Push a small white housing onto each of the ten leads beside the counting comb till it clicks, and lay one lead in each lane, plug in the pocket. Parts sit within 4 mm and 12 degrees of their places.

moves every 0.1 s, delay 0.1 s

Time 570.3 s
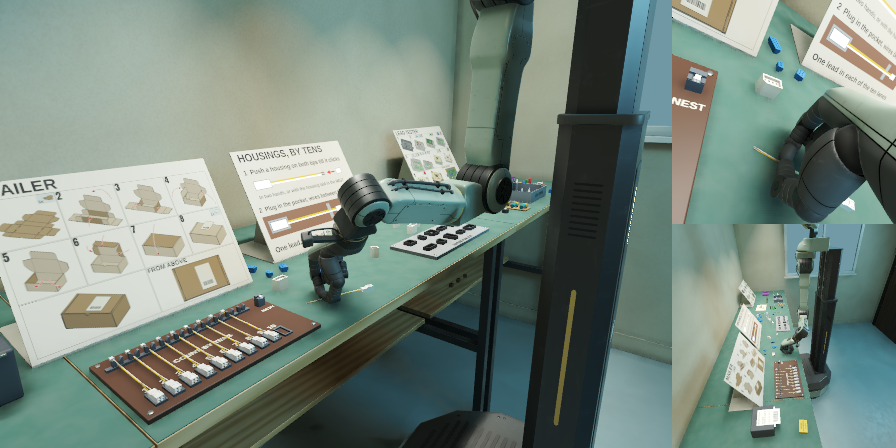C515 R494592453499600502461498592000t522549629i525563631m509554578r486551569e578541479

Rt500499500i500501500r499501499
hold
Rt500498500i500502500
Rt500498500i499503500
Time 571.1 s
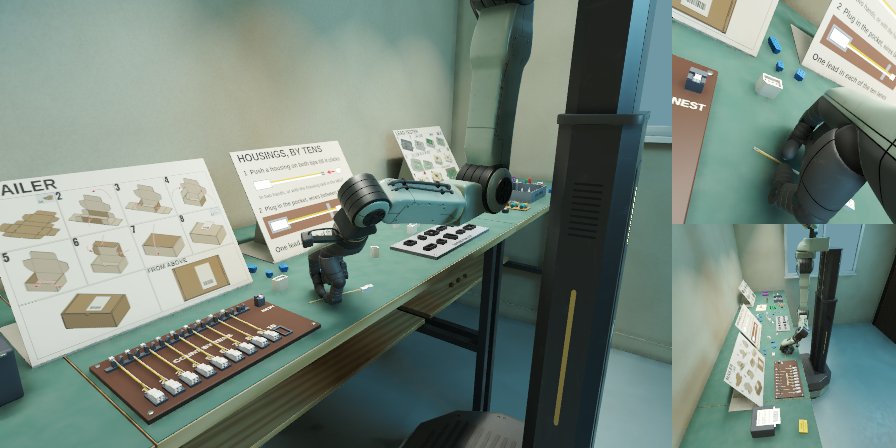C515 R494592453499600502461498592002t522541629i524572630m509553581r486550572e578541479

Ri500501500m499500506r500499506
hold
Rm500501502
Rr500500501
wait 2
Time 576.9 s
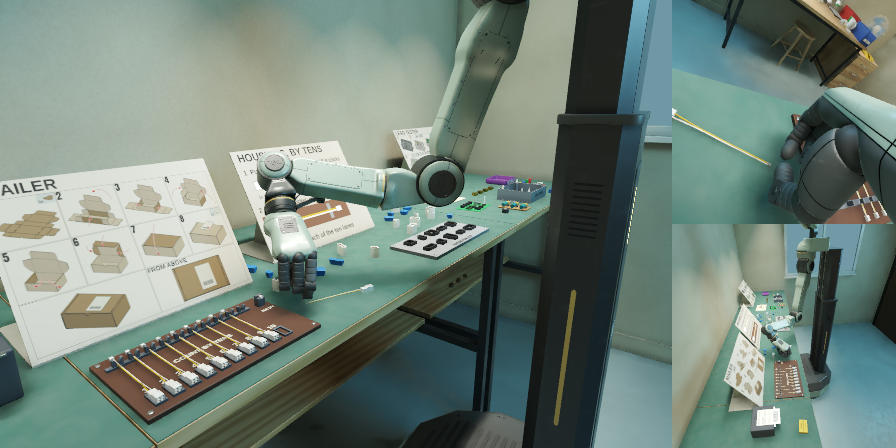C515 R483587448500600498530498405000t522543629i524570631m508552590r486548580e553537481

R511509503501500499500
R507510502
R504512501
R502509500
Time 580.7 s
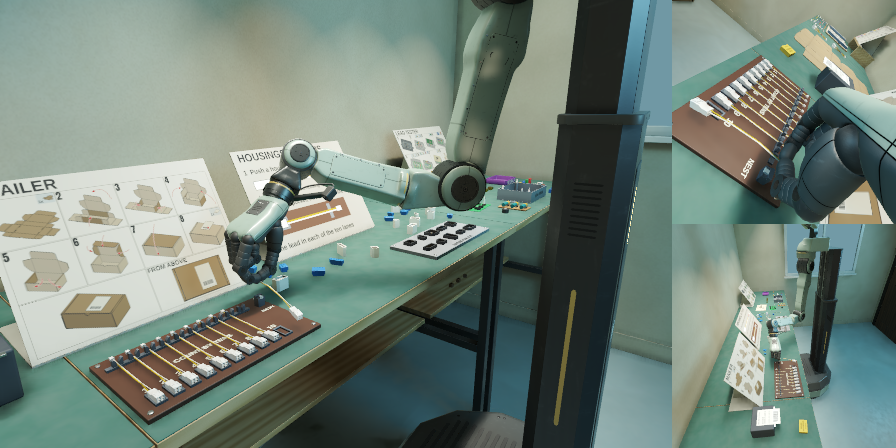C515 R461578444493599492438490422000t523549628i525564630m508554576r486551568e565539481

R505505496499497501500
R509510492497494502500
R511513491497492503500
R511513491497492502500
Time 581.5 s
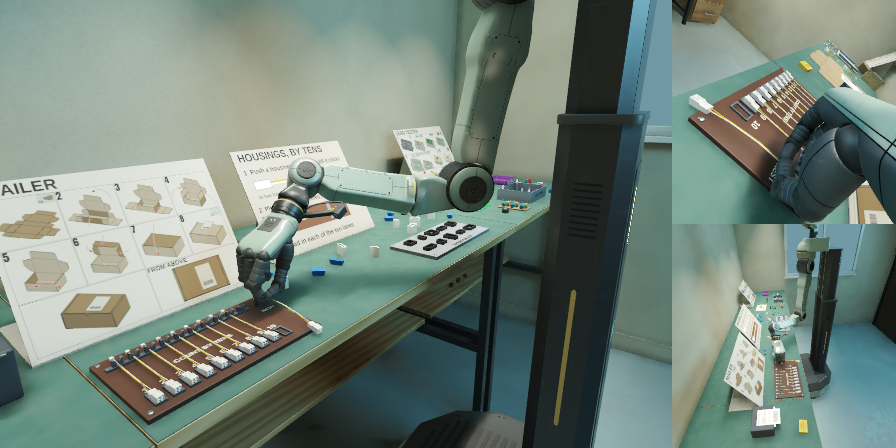C515 R466585439490598486449483416000t523549628i525564630m508554576r486551568e569540482

R498499502
R498499501
R499500501
hold
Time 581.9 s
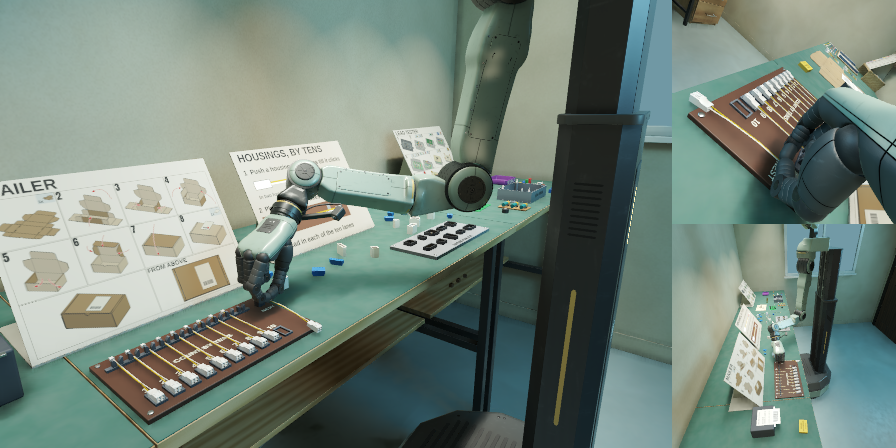C515 R466586440490598485450482415000t523549628i525564630m508554576r486551568e568540482

hold
hold
R499500500
hold
R499499501
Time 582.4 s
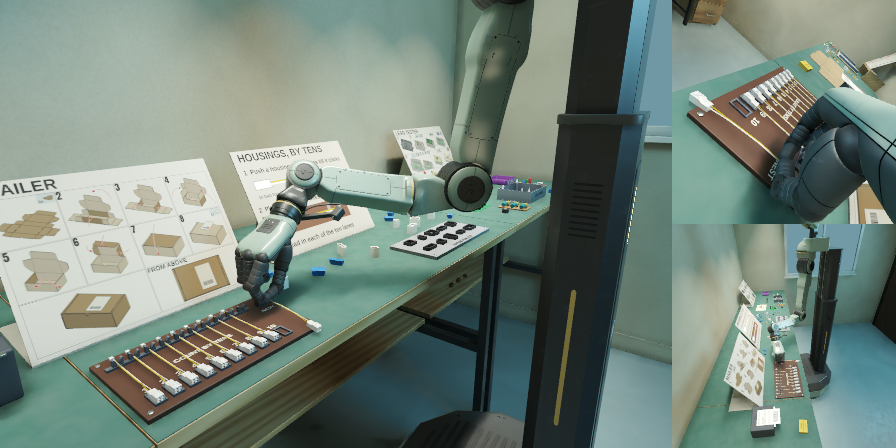C515 R465586440490598486449482416000t523549628i525564630m508554576r486551568e568540482

R499500502
R498500501
hold
hold
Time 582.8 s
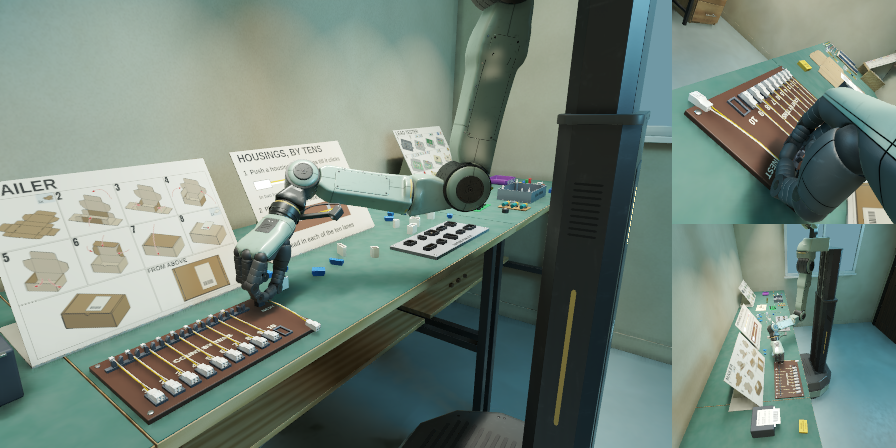C515 R465586440490598485449482416000t523549628i525564630m508554576r486551568e567540482

hold
R499500502499500500500
R497500504498500501500
R496500504t502510493
R495500504
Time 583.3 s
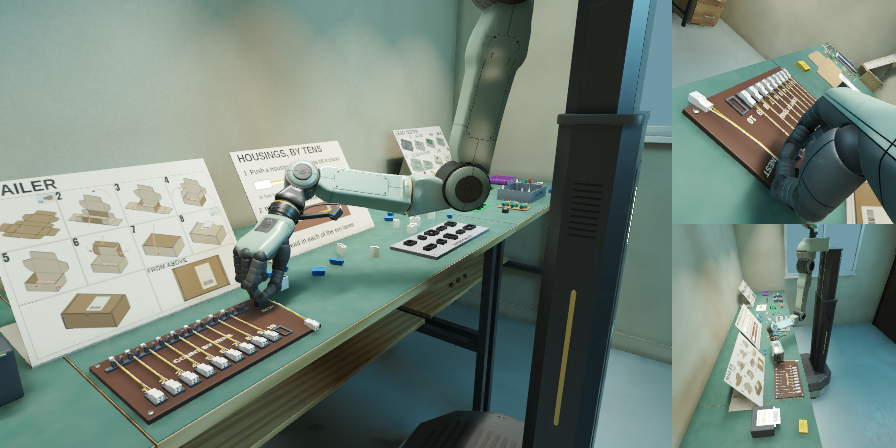C515 R464586441489598484450481416000t523549628i525564630m508554576r486551568e567540482

hold
hold
hold
R500500500
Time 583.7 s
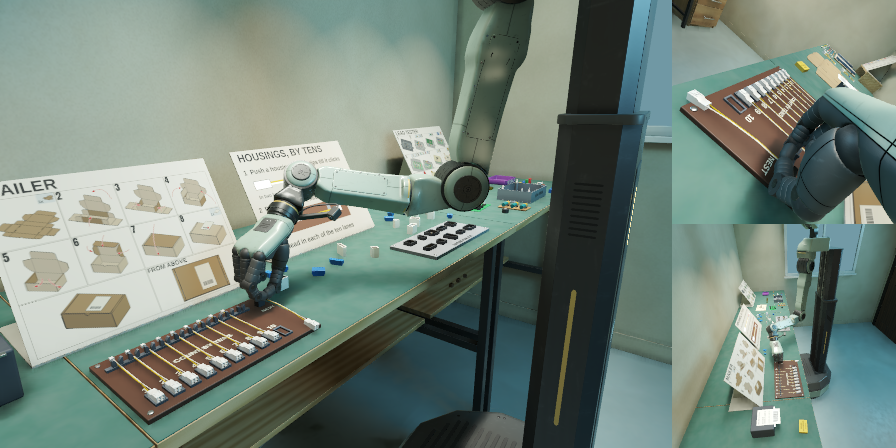C515 R464586441489598484450481416000t525549628i525564630m508554576r486551568e566540482

R502500498
R503499498
R503496498t499510494
R502491499
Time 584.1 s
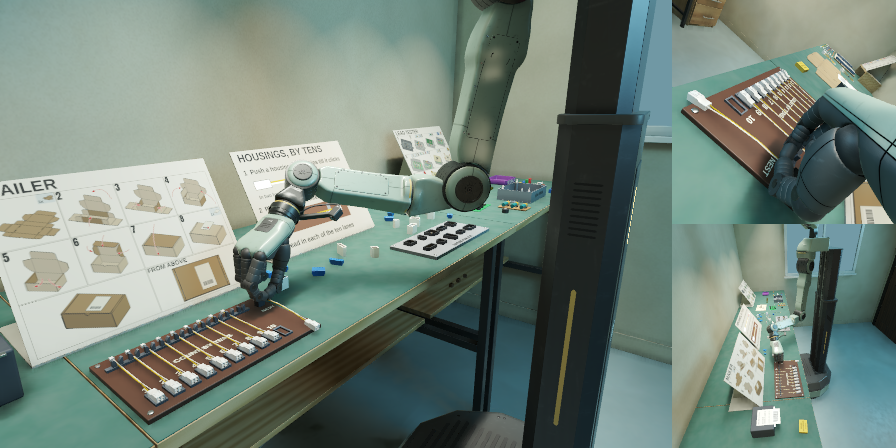C515 R464585441489598484450481416000t525549628i525564630m508554576r486551568e567540482

R500485499
R493479498
R485477497
R477487496
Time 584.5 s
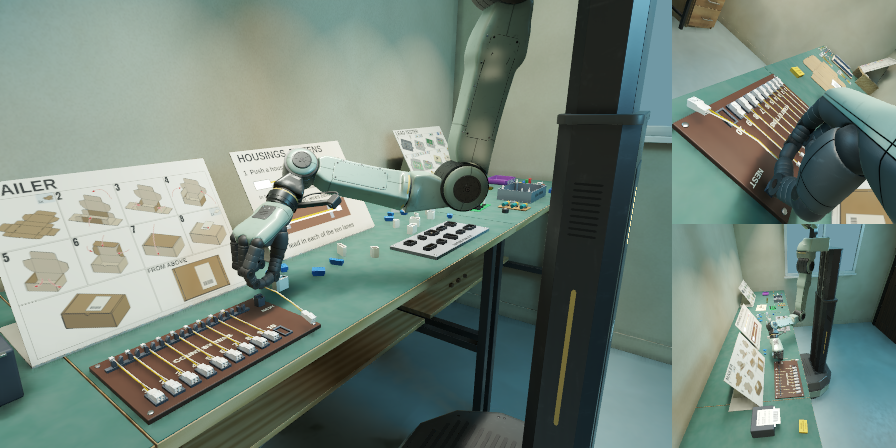C515 R463578440489598484450480416000t525549628i525564630m508554576r486551568e566539482

R472500494
R479507495
R489509498
R497507500
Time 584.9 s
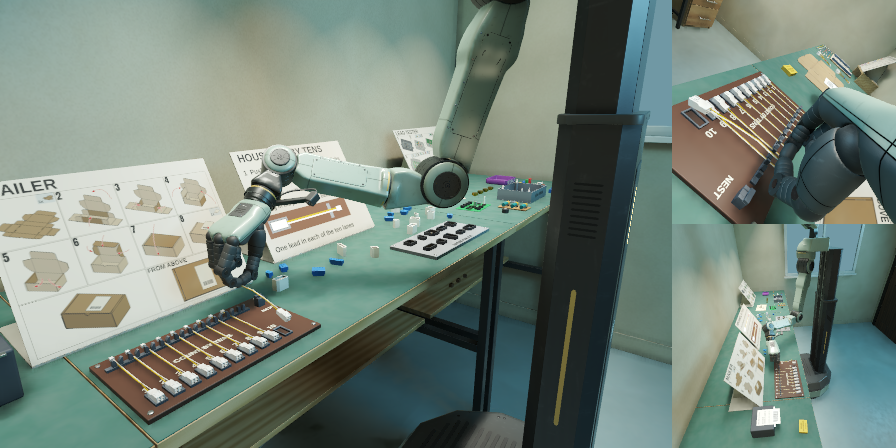C515 R453578438490598484450481416000t525549628i525564630m508554576r486551568e556537481

hold
hold
hold
R497503499501498501500
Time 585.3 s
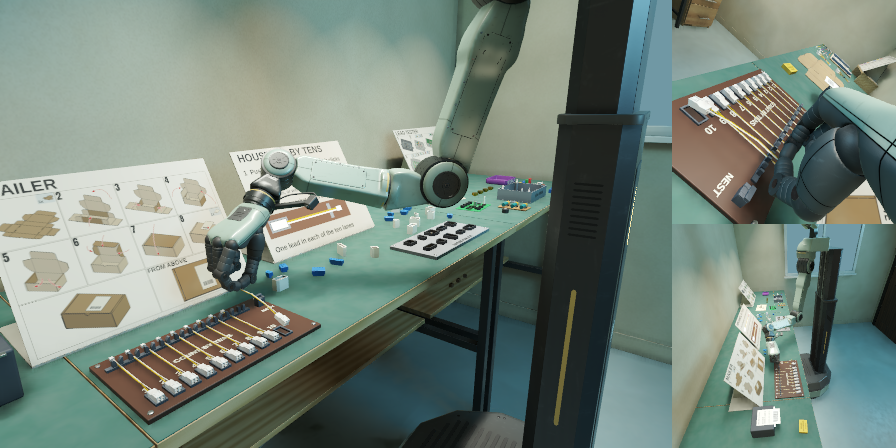C515 R453579438489598484450481416000t525549628i525564630m508554576r486551568e555537481

R496506498502496502500
R498508498t498510494
R501510498501500501500
R501509499501501501500
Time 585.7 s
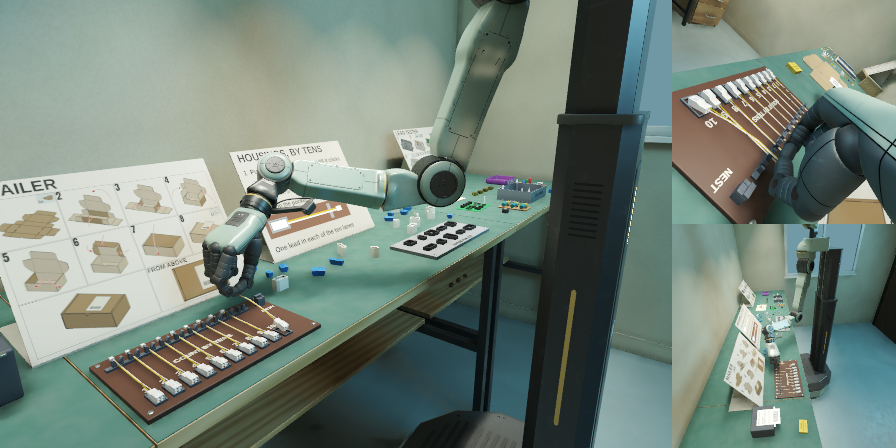C515 R451582438488598485453481414000t524549628i525564630m508554576r486551568e554537481

R500506500501502501500
R500503500501503501500
R500502500
hold
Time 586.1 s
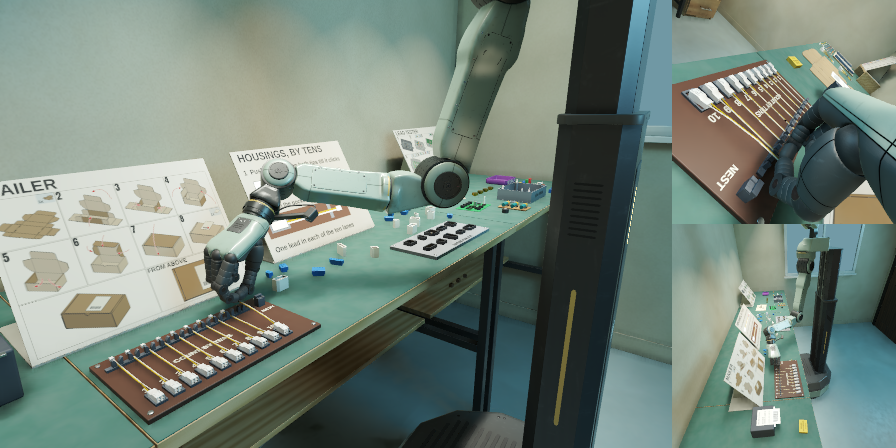C515 R451585438486598487450482415000t524550628i525564630m508554576r486551568e555537480

R501501500500499500500
R502501499
R503501498500498500500
R502501498
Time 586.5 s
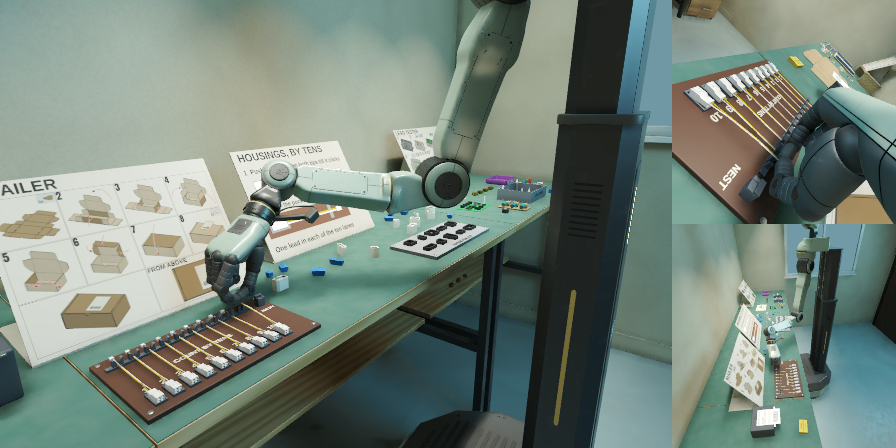C515 R452585437486598487451482414000t524550628i525564630m508554576r486551568e556537480

hold
hold
hold
hold
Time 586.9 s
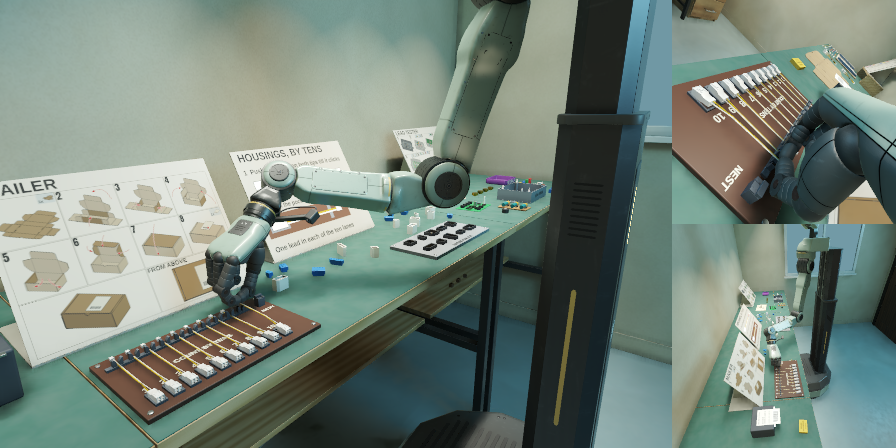C515 R452585437486598487452482414000t523550628i525564630m508554576r486551568e556537480

hold
hold
Rt499505497i501495497
Rt501500500i500499500
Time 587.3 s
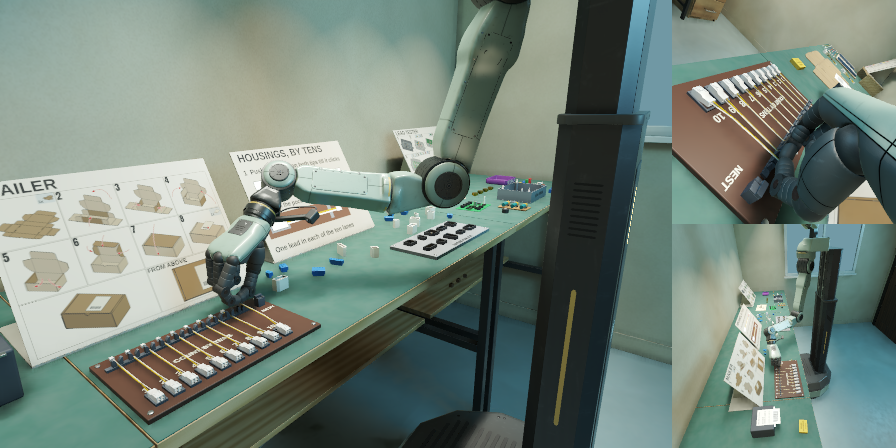C515 R452585437486598487452482414000t523550628i525564630m508554576r486551568e556537480

Rt500499500i500501500
Rt500499500
Rt500499500i500502500
Rt500498500i500502500m500500501r500499501
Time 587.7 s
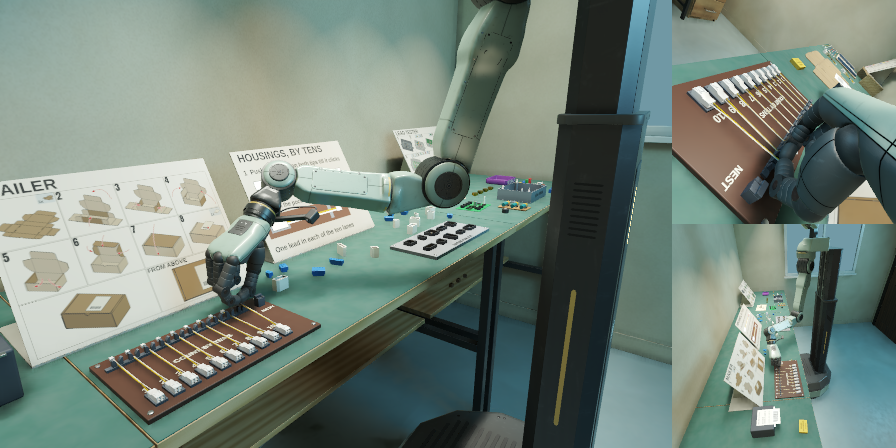C515 R452585437486598487452482414000t524549628i525564630m508554576r486551568e556537480

Rt499494500i499506500m500499506r500498506
Rt499494500m500500507r500497508
Rm500500507r500498508
Rm500501504r500499506
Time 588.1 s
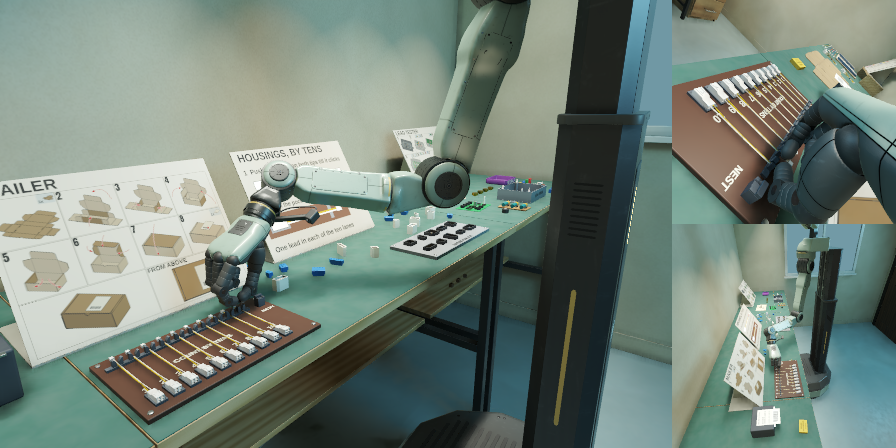C515 R452585437486598487452482414000t523543629i524570630m508554582r486548575e556537480

Ri500501500m500500503
Rm500500503
hold
Rm500500502r500500501
Rm500500502
Rm500499502
R500498500
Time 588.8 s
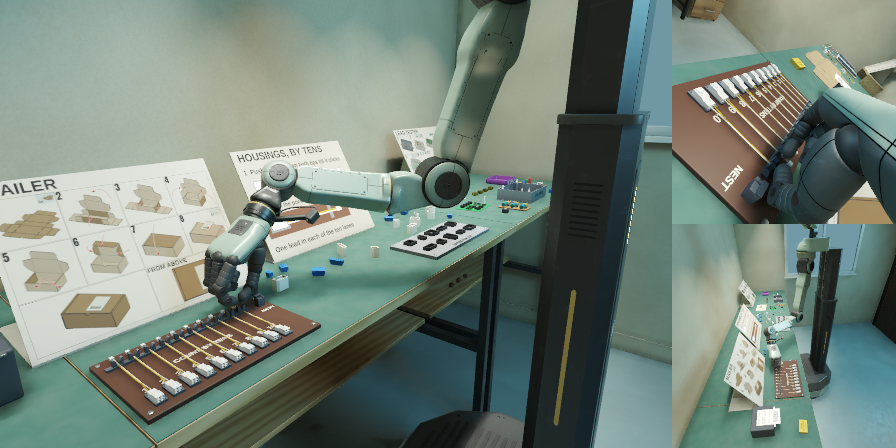C515 R452585437486598487452482414002t522542629i524572630m508554588r486548580e556537480

R500496500
R501490501
R502483503
R505475506
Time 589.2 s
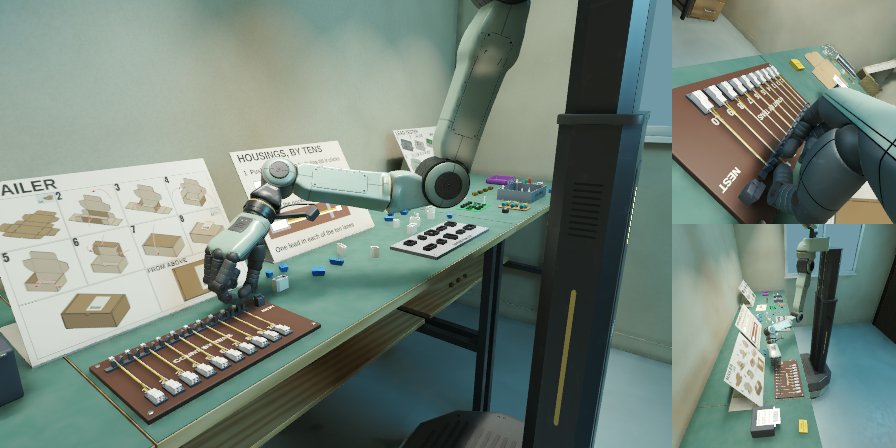C515 R452583437486598487452482414001t522542629i524572630m508553589r486548580e556537480

R508468510
R510465512
R511467512
R509473510
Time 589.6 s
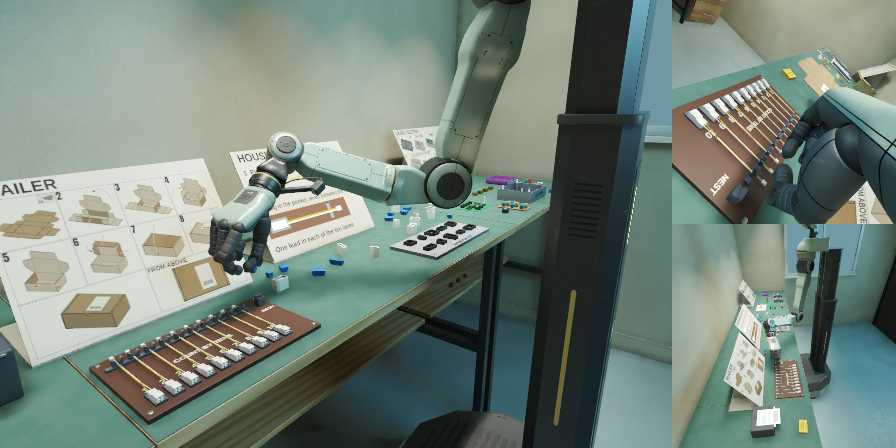C515 R456570441486598487452482414001t522542629i524572630m508553589r486548580e557538481

R506480508
R503488505
R501495502
hold
